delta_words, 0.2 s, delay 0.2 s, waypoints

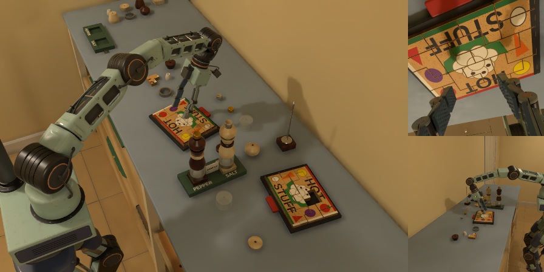R -83 1051 1173, -37 90 -24, 53 0 -85, 68. Base. Camera 1135, 0 72 70, 100 0 0

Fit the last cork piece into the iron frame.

R left 14 down 2 away 12 tipleft 1 B500500500
